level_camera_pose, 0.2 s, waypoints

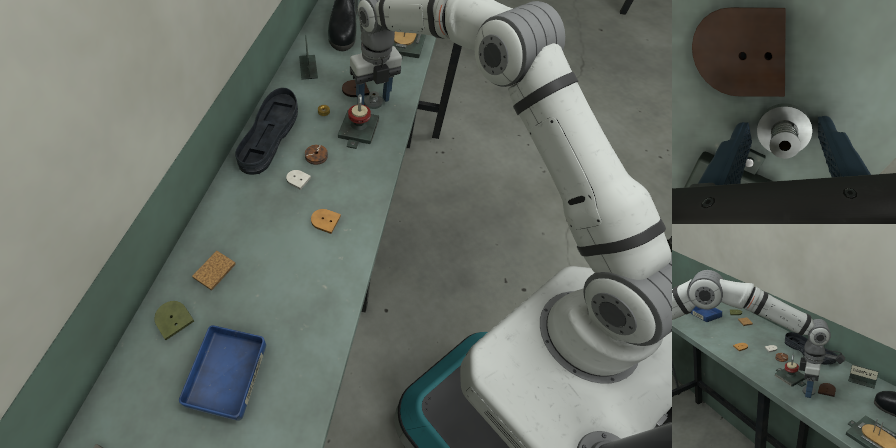R 85 722 874, 1 100 -1, 94 -1 33, 57. Camera 736, -1 82 57, 100 1 0
R521681469501600499594499533057

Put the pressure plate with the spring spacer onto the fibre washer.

R521681469501600500594499534041
